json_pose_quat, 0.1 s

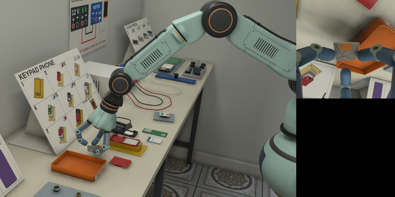R 587 331 48, 28 21 -94, -17 97 16, 34, tips 0 -27 133, 23 15 133, -18 11 130. Base. Camera 17 1185 654, 37 -85 -38, -90 -44 9
{"arm": {"position": [0.587, 0.331, 0.048], "rotation": [0.152, -0.071, 0.981, 0.095], "gripper": 0.034, "thumb": [0.000, -0.027, 0.133], "index": [0.023, 0.015, 0.133], "middle": [-0.018, 0.011, 0.130]}, "base": [0.000, 0.000, 0.000]}

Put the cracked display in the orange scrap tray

{"arm": {"position": [0.592, 0.373, 0.048], "rotation": [0.169, -0.153, 0.967, 0.114], "gripper": 0.020, "thumb": [0.000, -0.022, 0.131], "index": [0.021, 0.010, 0.131], "middle": [-0.020, 0.011, 0.131]}}
